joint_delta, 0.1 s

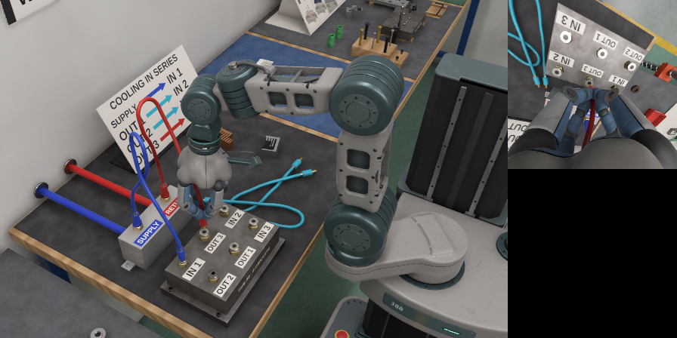R joints 50 35 -2 115 -14 65 -49, 241 -428 1019, 11 -1 -99, 92 -38 10, 2, tips 0 -9 159, 8 0 160, 0 13 157, -14 0 157. Torso joints 583. Base. Camera 836 32 1833, -63 -36 -69, -50 87 0

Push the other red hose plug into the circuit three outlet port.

R502502500500493500503498t500537471i448500448m500455459r547500459 B500500500
